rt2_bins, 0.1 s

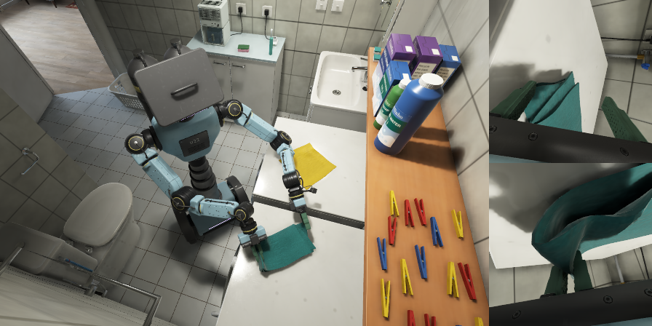R 663 34 902, 78 -8 -62, 10 100 0, 10. L 640 290 913, 86 -13 -50, 44 -34 83, 99. Camera 901 -129 1975, -53 26 -81, 47 88 -3

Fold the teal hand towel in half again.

0 128 131 126 129 127 130 243 128 128 128 128 128 128 23
